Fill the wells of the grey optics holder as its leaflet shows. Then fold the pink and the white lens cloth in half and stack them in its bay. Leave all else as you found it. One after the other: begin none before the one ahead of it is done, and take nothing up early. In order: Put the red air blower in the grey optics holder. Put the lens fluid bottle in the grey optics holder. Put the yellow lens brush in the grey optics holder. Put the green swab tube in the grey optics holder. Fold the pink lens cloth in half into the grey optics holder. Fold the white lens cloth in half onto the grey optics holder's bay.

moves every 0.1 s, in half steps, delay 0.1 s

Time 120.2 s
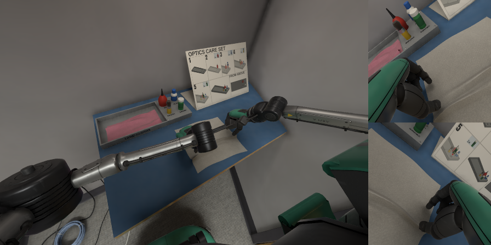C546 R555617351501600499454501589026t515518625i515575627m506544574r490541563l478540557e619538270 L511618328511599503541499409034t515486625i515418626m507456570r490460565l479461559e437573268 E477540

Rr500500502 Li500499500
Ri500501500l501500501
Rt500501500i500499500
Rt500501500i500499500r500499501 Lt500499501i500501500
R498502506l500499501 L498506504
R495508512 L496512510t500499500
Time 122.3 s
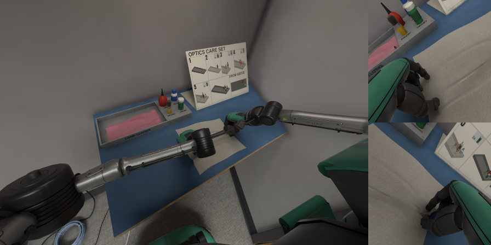C546 R555623351500600499454501589003t515535624i515562626m507544574r490540566l478539559e618539272 L511624327510599504541499409022t515470625i514411625m507456574r490460566l478461559e438575267 E477540

R506504490t501513496i503484495m500500497r500500497 L502504492t501495498i501513500m500500498r500500498l501500498
R504502492500500500500m500500497r500500497l501500497 L502504492t501490496i501519499m500500497r500500497
R506502492m500500497r500500497 L504504490i501518499m500500497l501500497
R506502492m500500497r500500497l501501498 L506504490t501493498i501515499m500500497r500500497l501500497
R504502492t500508497i501490496m500500497r500500497l500500498 L506504490t500495499i501512499m500500497r500500497
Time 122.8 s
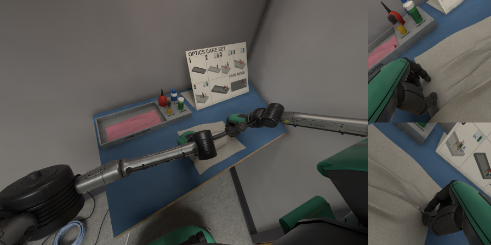C546 R556623349500600499454501589000t516540623i517555625m507544569r491540561l480539555e619538270 L512624326510599504541499409005t516459621i515423625m507456571r490460563l479461557e438576266 E477540

R504502492t500507498i500491497m500500497l500500498 L504504490t499510503i500498500m500501504r500500503l500500503
Rt500506498i501492497m500500497r499501498l500500498 Lt499508504
Rm500500497r499501498 Lt499506503
Rt500505499i501493498l500501499 Lt500499501
R500500500500500500500t500504499i500494498m500501498r500501499 L500500500500500500500t500498499i500505500m500500499
